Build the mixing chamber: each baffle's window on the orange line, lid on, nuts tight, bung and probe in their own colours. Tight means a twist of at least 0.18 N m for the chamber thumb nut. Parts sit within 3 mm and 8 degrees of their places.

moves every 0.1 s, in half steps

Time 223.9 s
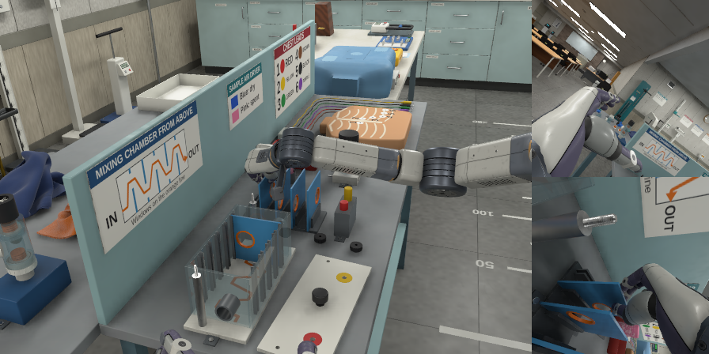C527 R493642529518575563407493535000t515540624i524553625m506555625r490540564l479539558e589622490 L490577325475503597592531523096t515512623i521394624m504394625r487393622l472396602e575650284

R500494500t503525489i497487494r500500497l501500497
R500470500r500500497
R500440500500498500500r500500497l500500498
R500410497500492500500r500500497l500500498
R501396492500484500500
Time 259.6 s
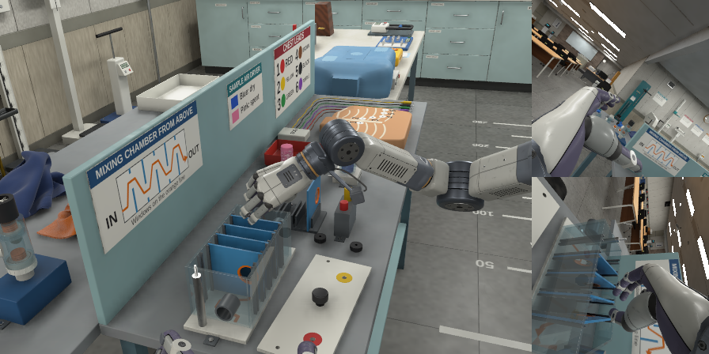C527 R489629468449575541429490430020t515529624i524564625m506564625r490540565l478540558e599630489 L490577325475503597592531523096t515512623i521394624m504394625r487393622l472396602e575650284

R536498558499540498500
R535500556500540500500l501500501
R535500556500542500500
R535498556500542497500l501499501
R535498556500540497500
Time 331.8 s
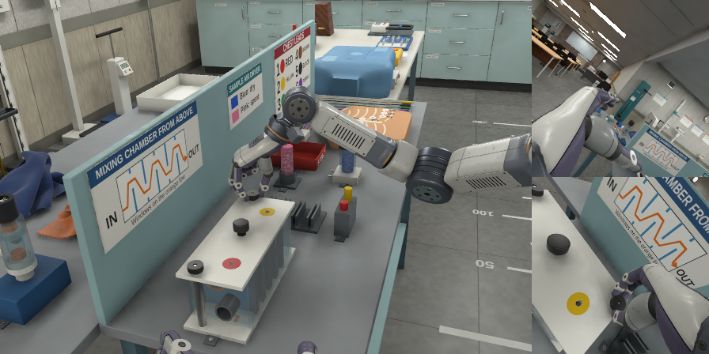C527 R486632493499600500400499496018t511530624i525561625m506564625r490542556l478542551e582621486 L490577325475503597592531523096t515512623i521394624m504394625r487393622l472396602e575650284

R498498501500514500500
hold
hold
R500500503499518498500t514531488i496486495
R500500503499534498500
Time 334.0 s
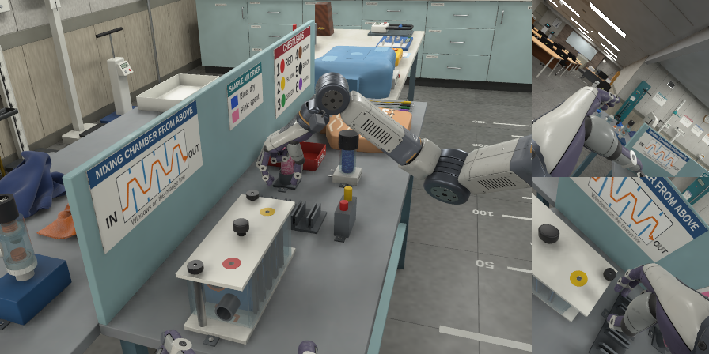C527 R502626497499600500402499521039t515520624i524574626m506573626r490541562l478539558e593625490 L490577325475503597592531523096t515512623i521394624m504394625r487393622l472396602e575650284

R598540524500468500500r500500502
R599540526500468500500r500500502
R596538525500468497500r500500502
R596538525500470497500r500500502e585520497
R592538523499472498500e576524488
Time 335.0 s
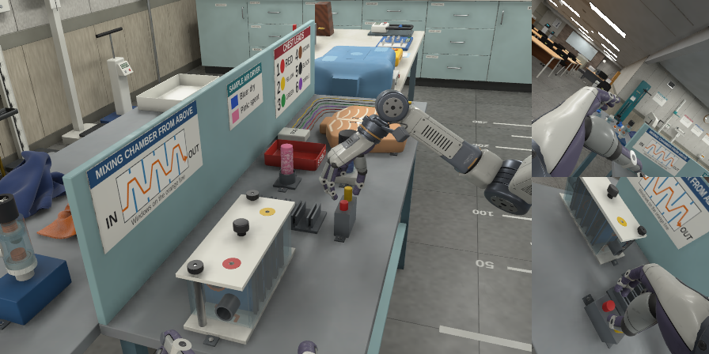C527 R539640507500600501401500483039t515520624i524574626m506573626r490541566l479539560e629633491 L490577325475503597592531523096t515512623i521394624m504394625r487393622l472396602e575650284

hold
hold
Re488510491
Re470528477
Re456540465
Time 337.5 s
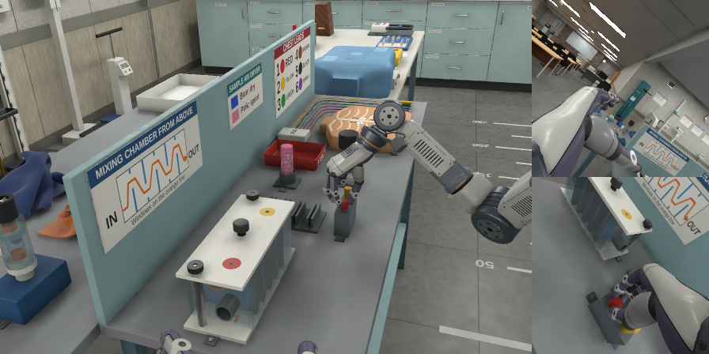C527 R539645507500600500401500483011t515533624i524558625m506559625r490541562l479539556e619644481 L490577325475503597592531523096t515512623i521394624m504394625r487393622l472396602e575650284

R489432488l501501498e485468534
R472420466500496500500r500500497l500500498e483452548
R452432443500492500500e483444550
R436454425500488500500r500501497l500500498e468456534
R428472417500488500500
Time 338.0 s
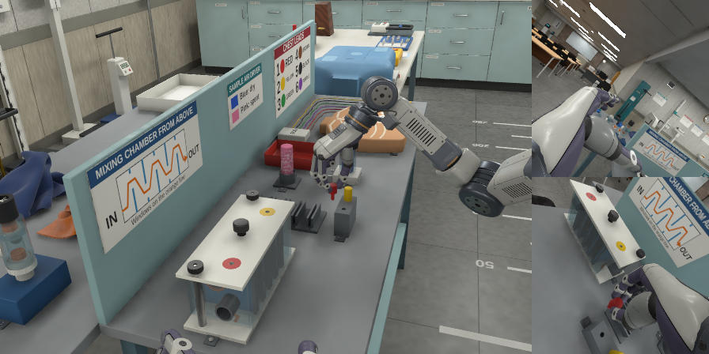C527 R528630495500600500403500477011t515533624i524558625m506558625r491541558l479540553e614633491 L490577325475503597592531523096t515512623i521394624m504394625r487393622l472396602e575650284

R423478410498488501500
R424478412498488501500r499501498l500501499
R426480411498486501500
R425478414498486501500
R424478412498486501500r500501499l500501499e412490463
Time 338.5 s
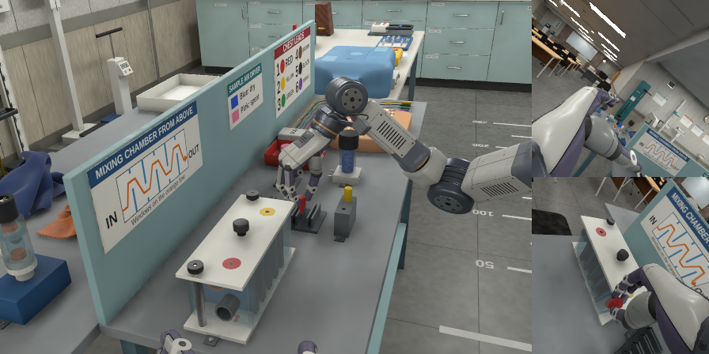C527 R511625475500600500405500468011t515533624i524558625m506558625r490542556l478541552e595629488 L490577325475503597592531523096t515512623i521394624m504394625r487393622l472396602e575650284

R424478412501486502500e410488457
R426480411501488502500
R426478411500488500500
R426478411498486501500
R424478412498486501500
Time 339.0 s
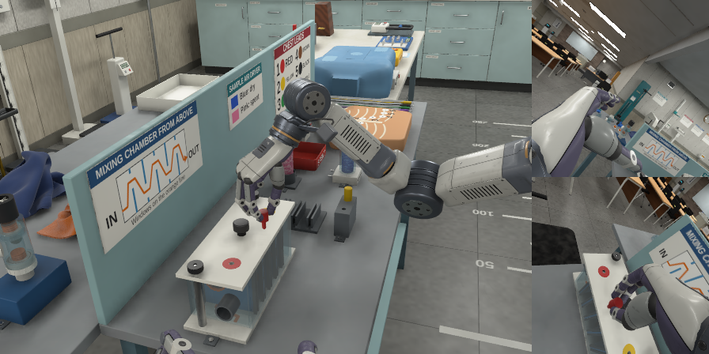C527 R490619450500600500411500455011t515533624i524558625m506558625r490543556l478542551e573624476 L490577325475503597592531523096t515512623i521394624m504394625r487393622l472396602e575650284

R427480415500488500500
R435480424501492502500
R449484438
R468490461
R485496484498500501500
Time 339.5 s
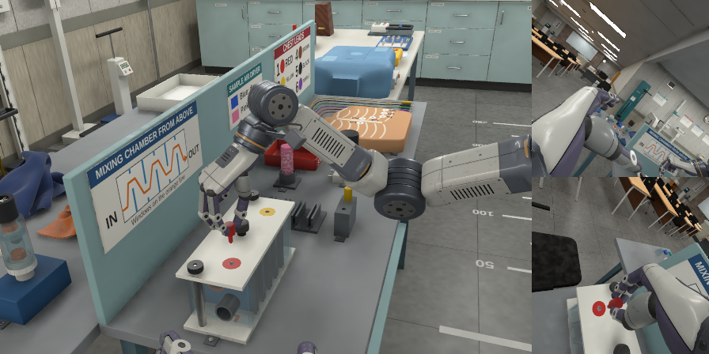C527 R477615435500600500413500451011t515533624i524558625m506558625r490543556l478542551e559617464 L490577324475503597592531523096t515512623i521394624m504394625r487393622l472396602e575650284

hold
hold
hold
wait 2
R501500502
hold
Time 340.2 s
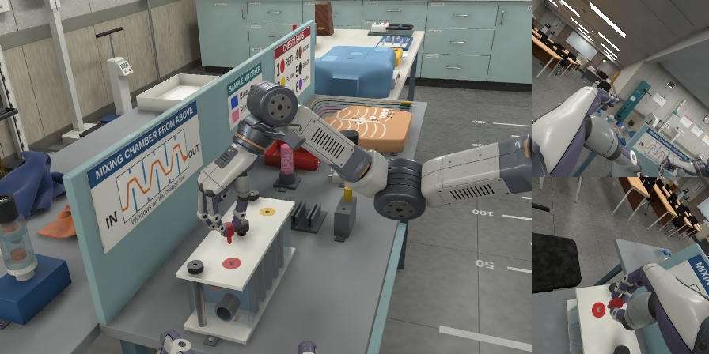C527 R477615435500600500413500451011t515533624i524558625m506558625r490543556l478542551e559617464 L490577325475503597592531523096t515512623i521394624m504394625r487393622l472396602e575650284

hold
R500502500
hold
hold
R502518499501500504500
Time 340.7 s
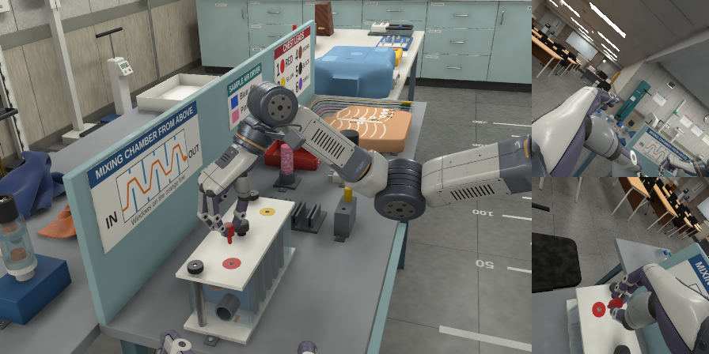C527 R477616435500600500413499451011t515533624i524558625m506558625r490543556l478542551e559617464 L490577325475503597592531523096t515512623i521394624m504394625r487393622l472396602e575650284

R502536496500500507500
R503546498
R502540499
R500530500
R499518498
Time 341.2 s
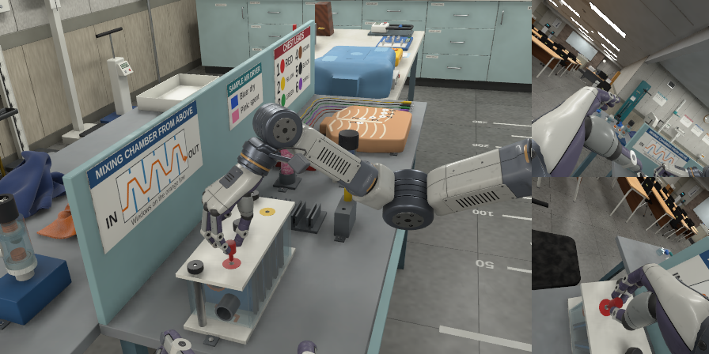C527 R477624434497600500413497451011t515533624i524558625m506558625r490543556l478542551e563623465 L490577325475504597592531523096t515512623i521394624m504394625r487393622l472396602e575650284

R500508500
hold
R500500500
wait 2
R500502500t502523491i497487495m500489494
R502506499t503524491m500488494
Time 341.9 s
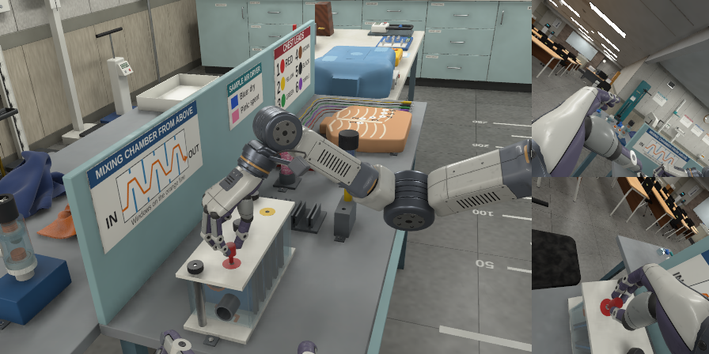C527 R477626434497600500413497451011t515533624i524558625m506558625r490543556l478542551e564624465 L490577325475503597592531523096t515512623i521394624m504394625r487393622l472396602e575650284

R502512499
R502512499499500498500
R502512499
R500518500
R500522500
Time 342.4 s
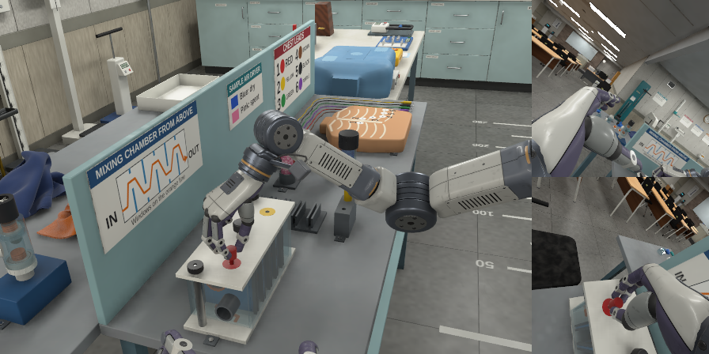C527 R477627434496600499413497451011t515533624i524558625m506558625r490543556l478542551e564625465 L490577324475503597592531523096t515512623i521394624m504394625r487393622l472396602e575650284

R500524500
R500526500
R500528500
R500528500
R500528500
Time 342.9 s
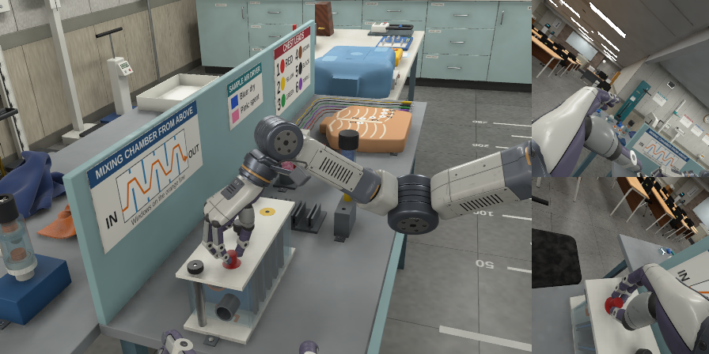C527 R477630434496600499413496451011t515533624i524558625m506559625r490543556l478542551e565626464 L490577325475503597592531523096t515512623i521394624m504394625r487393622l472396602e575650284

R500528500
R500528500
R500528500
R502532499
R502534499500498497500
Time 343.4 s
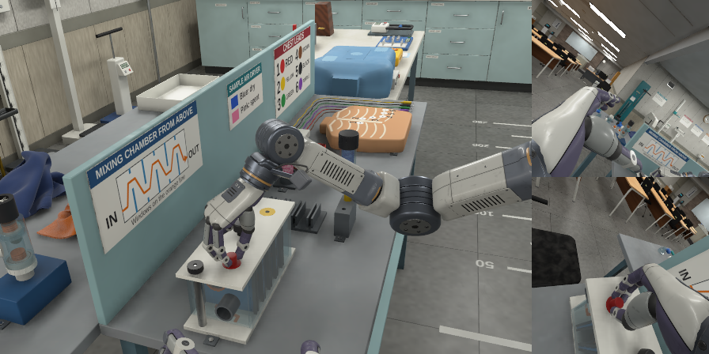C527 R477631434495600499413495451010t514533624i524558625m506559625r490543556l478542551e566627464 L490577324475503597592531523096t515512623i521394624m504394625r487393622l472396602e575650284

R497502500499500498500
R497502500500500497500
hold
hold
hold
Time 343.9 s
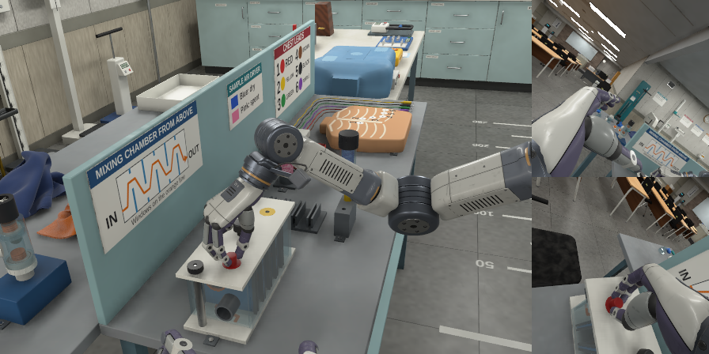C527 R477631434496600499413496451011t515533624i524558625m506558625r490543556l478542551e566627465 L490577325475503597592531523096t515512623i521394624m504394625r487393622l472396602e575650284

Rt503525490m499489494
R502504499499498498500t502518494i498491497m500492496
Rt501505499i500497499m500498499
R502502499t500498500i500501500m500501500
Rt500496500i500503500m500503500
R502498499t500495500i500506500m500506500
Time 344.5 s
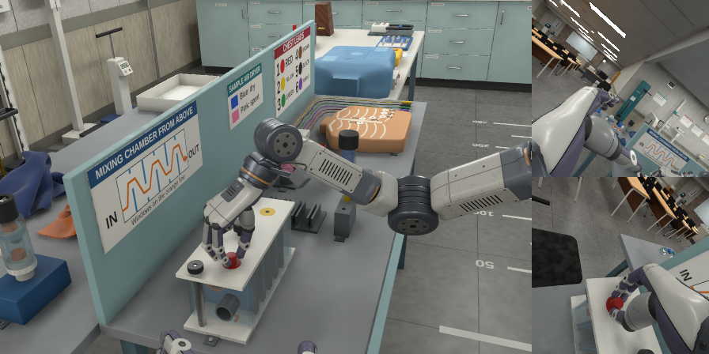C527 R477631434497600499413497451017t514530624i524560626m506562625r490543556l478542551e566627465 L490577325475503597592531523096t515512623i521394624m504394625r487393622l472396602e575650284

R500484500500500497500t501493500i500510500m500509500r500499502l500500503
R500470500t501497500i500507500r500498506l501498505
R498472501502500496500m500503500r500499504l500499503
R500482500502500493500r500499506l501498505
Ri500499500m500499500r500499505
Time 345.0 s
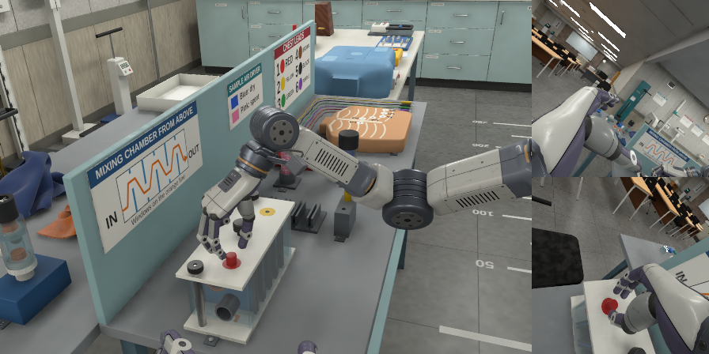C527 R478626434501600500413500451028t515526624i524568626m506569625r490541562l479540557e563623464 L490577325475503597592531523096t515512623i521394624m504394625r487393622l472396602e575650284

R500498500r500499505
Rr500500502l500500502
Rr500500501l500500501
Ri500498500m500499500
R498500501t500504500i500494500m500495500
R498498501498502501500
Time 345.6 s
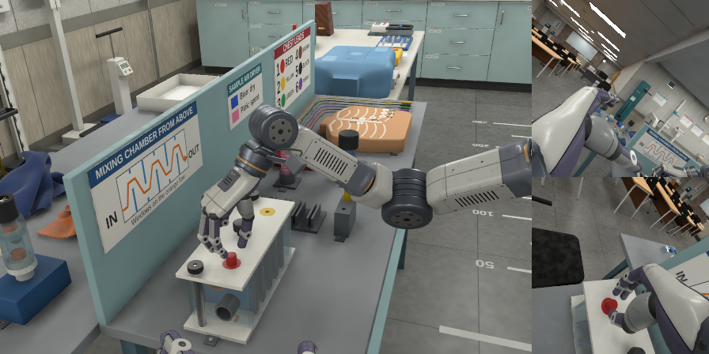C527 R477626434501600500413501451022t515528624i524564626m506565625r490540566l479539559e562623464 L490577325475503597592531523096t515512623i521394624m504394625r487393622l472396602e575650284

R498498501t500504500i500494500m500495500
Rt500504500i500494500m500495500
Ri500494500m500495500
R500502500t500503500i500494500m500495500
Rt500504500i500494500m500495500
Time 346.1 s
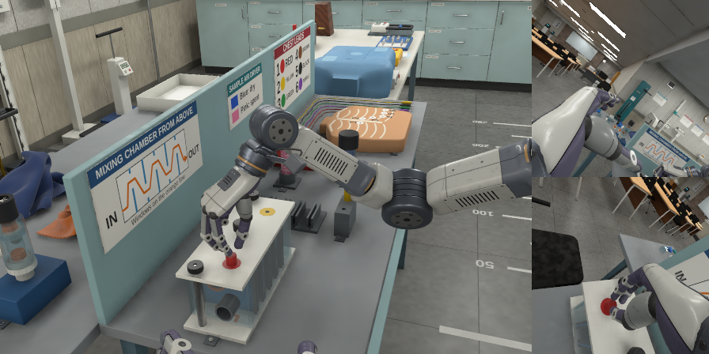C527 R477626434500600499413500451009t515533624i524555626m506558626r490540566l479539559e563623464 L490577325475503597592531523096t515512623i521394624m504394625r487393622l472396602e575650284

R500502500t500504500i499495499m500495499
R500502500t500504500i499496499m500495499
R500504500t500504500m500495500
R500508500t500504500
R500512500t499504500
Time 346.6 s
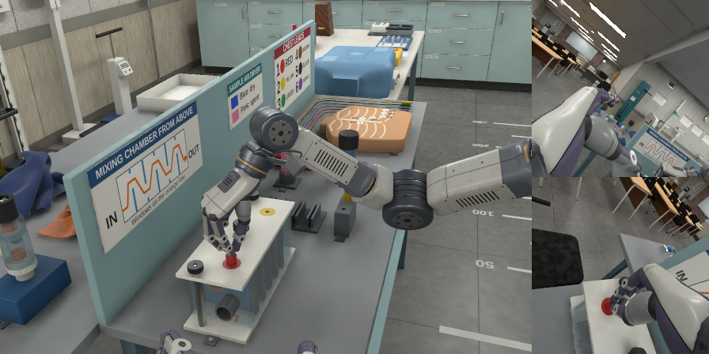C527 R477627434500600499413500451000t515539624i523550625m506550625r490540566l479539559e563623464 L490577325475503597592531523096t515512623i521394624m504394625r487393622l472396602e575650284

R500516500t499504500
R500520500t500503499i500499500m500498499
R500526500t501512495i499494498m500495497r500500498l500500498
R501534502t502513495m500495497r500500497l501500497
R501540502t502517493i498493497m499494496r500500497
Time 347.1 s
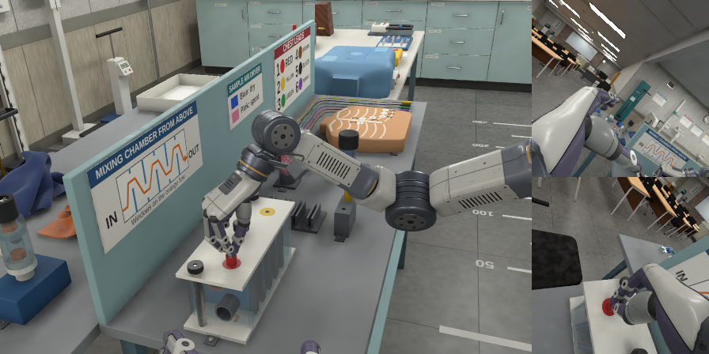C527 R477627434498600499413498451000t515540624i523548625m506548624r490540564l479539558e564624464 L490577324475503597592531523096t515512623i521394624m504394625r487393622l472396602e575650284

R501544502t502518493m499494497r500500497l501501497
R498546501t503519493m499493497r500500497
Rt503519492i498493497m500493497l500500498
Rt503515495i499495498m500495498r500501498l500501498
Rt502509497i499498499m501498499l500501499
Rt501506498m500499499r499501500l500500501
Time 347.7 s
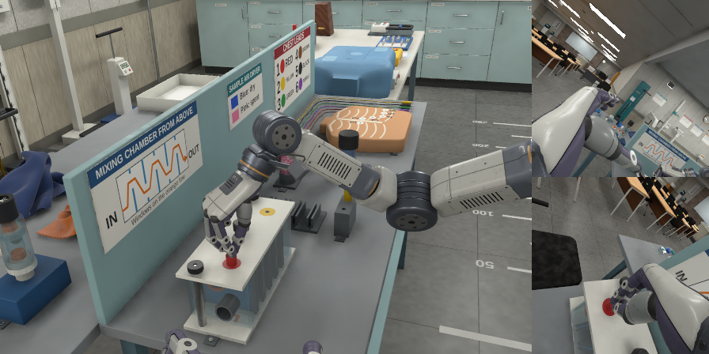C527 R477628434498600499413497452000t514540624i523547624m506548624r490541560l479541554e564624464 L491577324475503597592531523096t515512623i521394624m504394625r487393622l472396602e575650285

hold
R498548504t502508498i500499500r500500502l500499502
R498550504
R498552504t502510497i500498499m500498499
R498554504t502511496m500497498l501500500
Rt502512496i499497499m500496498r500501499l501500499
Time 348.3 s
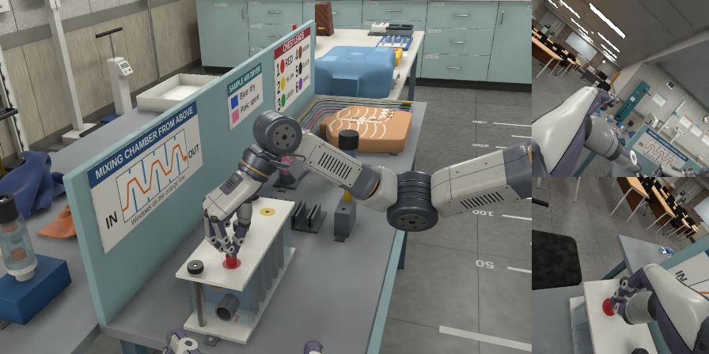C527 R477628434497600499413497452000t514540624i523548624m506548624r490541562l479540556e564625464 L491576324475503597592531523096t515512623i521394624m504394625r487393622l472396602e575650284

R498556501t502513495
Rt502512496
R498556504
Rt503514495i499497498l500501499
Rt503515495i499496498m499495498r499500499
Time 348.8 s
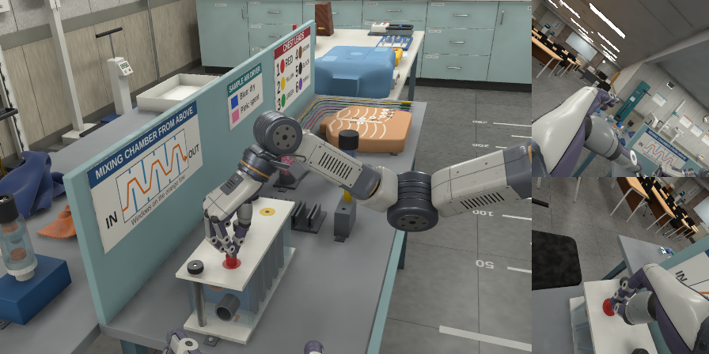C527 R477628434497600498413497451000t514540624i523547624m506548624r490542561l479540554e564625464 L491576324475503597592531523096t515512623i521394624m504394625r487393622l472396602e575650284

Rt503516494i499495498m499495497
R498558504t503517494m500494497r500500499
hold
R498562501t503518493i498495497r500500499l500500499
R498564501t503519492i498494497m499494496
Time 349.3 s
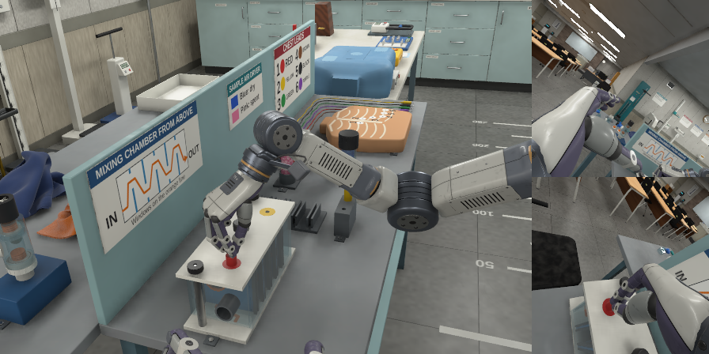C527 R477628434497600498413496452000t514540624i523547624m507547624r490541559l478541554e564625464 L491576324475503597592531523096t515512623i521394624m504394625r487393622l472396602e575650284

Rt503521492i498493497r500501499
R497566502t503522491m498493496r500501499
hold
Rt503524490i497492496m498492496r500500499l500501499
hold
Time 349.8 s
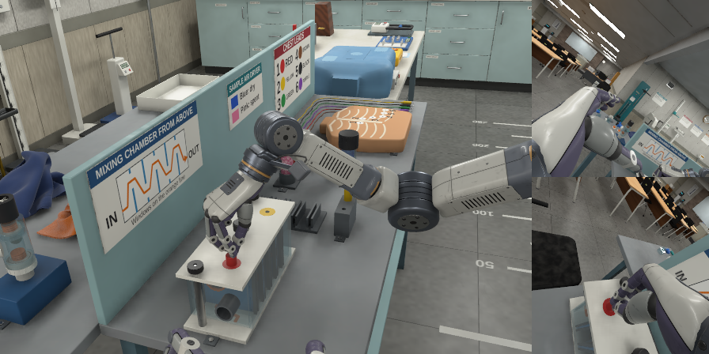C527 R478628434497600498413496452000t513541624i523547624m504546623r490542558l478541553e564625464 L492576324475503597592531523096t515512623i521394624m504394625r487393622l472396602e575650284

R497566502t504525489i497492496m501492495r500500499
Rt505526488i498491495r500501499
R495558504t505525488
R495530504t504513494i500500499m502501498r500499502l501499501
R495498504t502492500i501516502m503516502r500498506l500499502
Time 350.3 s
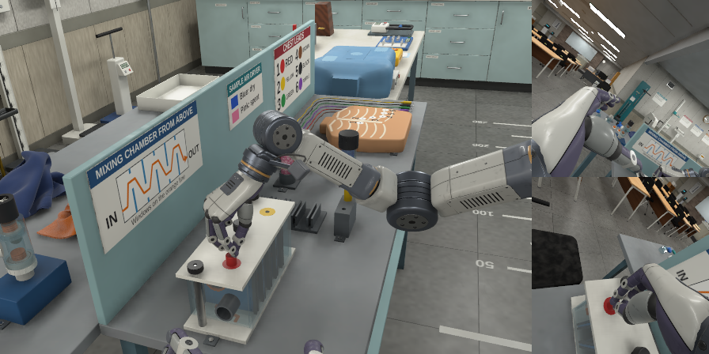C527 R478628434499600499413499451000t513542623i523547623m504548623r490542558l478541553e564625464 L491577324475503597592531523096t515512623i521394624m504394625r487393622l472396602e575650284

R499472508t501479501i501525502m503526503r500499504l500499504
R510452520503500500500t501478502i501524502m500517502r500497504l500499503
R540462547507502502500m501513500r500498503
R564488572511506504500m501506500r500499503l500500502
R572510586516510505500
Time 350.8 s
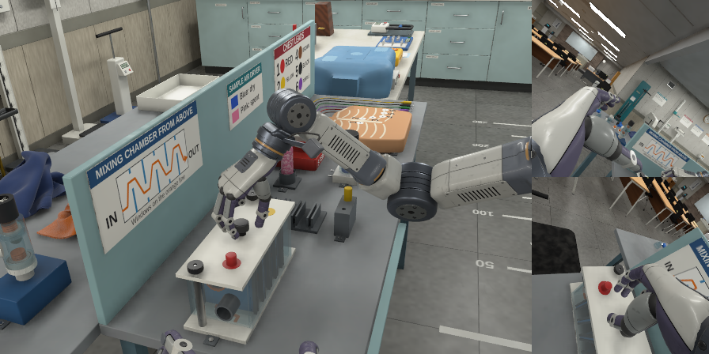C527 R486621445498600505411501454037t515521625i524573626m506573625r490539565l478540557e567623471 L490577324475503597592531523096t515512623i521394624m504394625r487393622l472396602e575650284

R571514589520510507500r500501501
R571512589523512508500r500501501l501499502
R573510588523512508500
R575510586523512508500
R573512588523512508500e592504549
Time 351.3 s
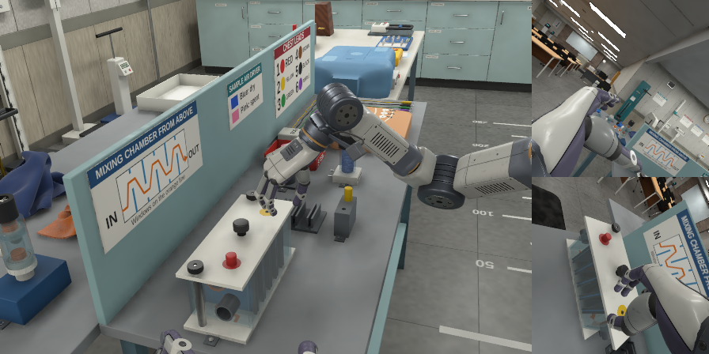C527 R504624468492597525407502464038t515520625i524573626m506574625r490540566l479539559e588626487 L490577324475503597592531523096t515512623i521394624m504394625r487393622l472396602e575650284

R570514587525512506500
R570514587525512506500
R572512586523512508500
R572512586523512508500
R572512586523514508500e602498516
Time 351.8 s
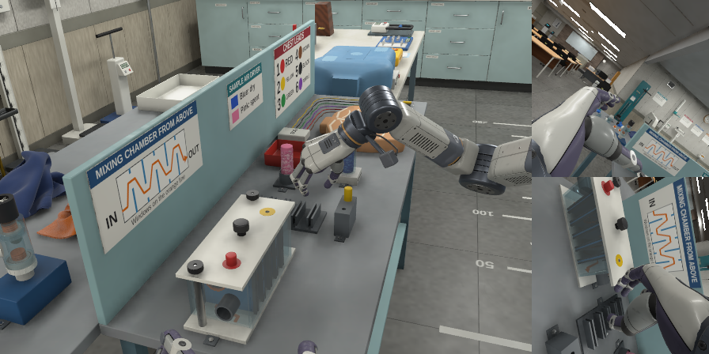C527 R520626489490590543404502473038t515520625i524573626m506574625r490540566l479539559e614624497 L490577325475503597592531523096t515512623i521394624m504394625r487393622l472396602e575649284

R570512587523514508500e598510501
R570514587522512506500e593520488
R569518586521510504500
R567532582515508504500
R557546570
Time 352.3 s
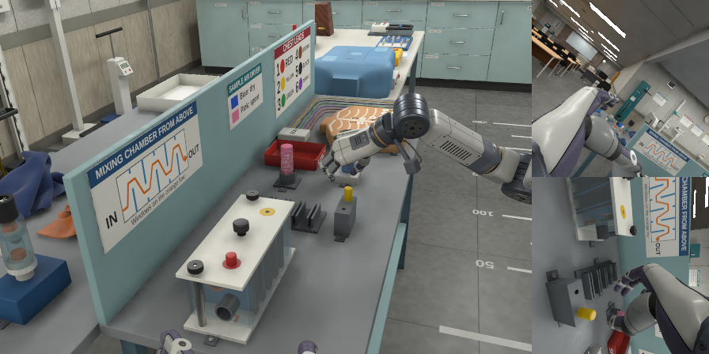C527 R538630511489580559402500482038t515520625i524573626m506574625r490540566l479539559e637630493 L490577325475503597592531523096t515512623i521394624m504394625r487393622l472396602e575650284

R535554544
R517552520
R504532505
hold
hold
hold
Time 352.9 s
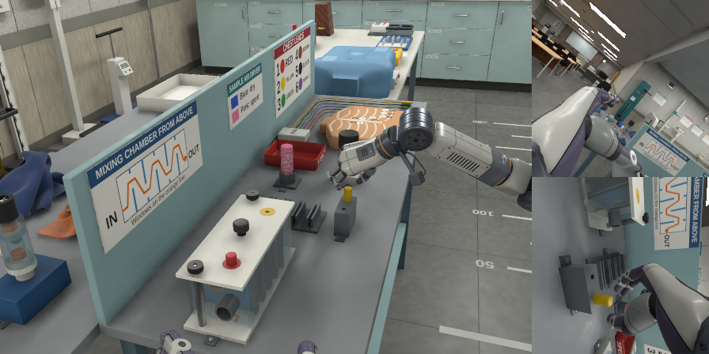C527 R543640517490579560401500483038t515520625i524573626m506574625r490540566l479539559e644634488 L490577325475503597592531523096t515512623i521394624m504394625r487393622l472396602e575650284

R499518498t500506500i500494500m500495500
R499534498503500500500
R499538498t500505500i499494500m500495500
R499526498t500505500i499494500m500495500
Rt500504500i500494500m500495500
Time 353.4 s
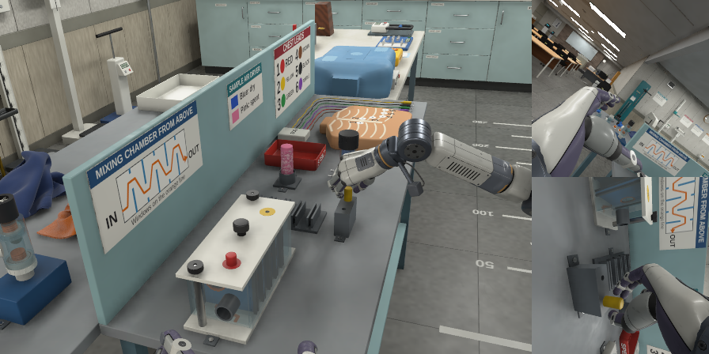C527 R543645517490579561401500483027t515526625i524567626m506568625r490540566l479539559e646636485 L490577325475503597592531523096t515512623i521394624m504394625r487393622l472396602e575650284

R500504500t500505500i500494500m500495500
Rt500505500i500494500m500495500
Rt500502500m500495500
Rt500500499i500499500m500495500
Ri500500499m500494500
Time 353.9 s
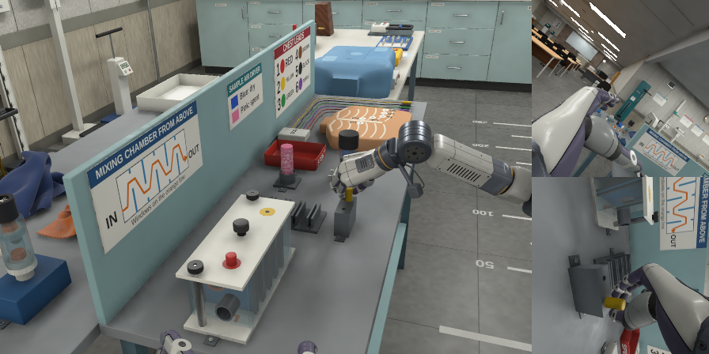C527 R543646517490579561401500483016t515530625i524560626m506560626r490540566l479539559e646637485 L490577325475503597592531523096t515512623i521394624m504394625r487393622l472396602e575650284

Rt501507499i499495499m500499499
Rt501513497i499492498m500498498r500500498l500500499
Rt501514497i499492498m500497498r500500497l501500497
R500486500m499496498
R500462500m499495498r500500497l501500497
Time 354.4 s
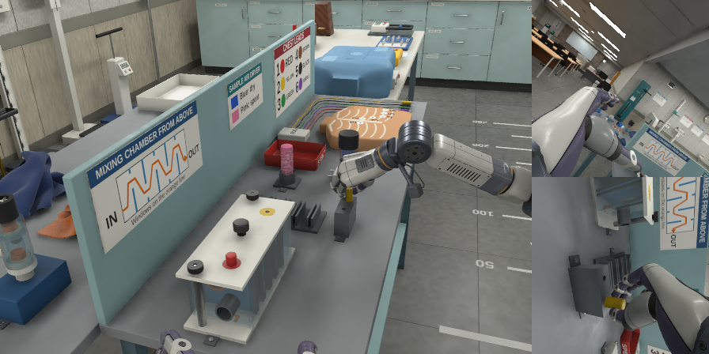C527 R543646517490579561401500483014t515531625i524560626m506559625r490540563l479539557e646636485 L490577325475503597592531523096t515512623i521394624m504394625r487393622l472396602e575650284

R498430501i498492497r500500497
R500406500t501513496r500500497l500500498
R494396495r500500497l500500498
R480396483500496500500i499491497l500500498
R462410469500486500500t502513496r500501497l500501498
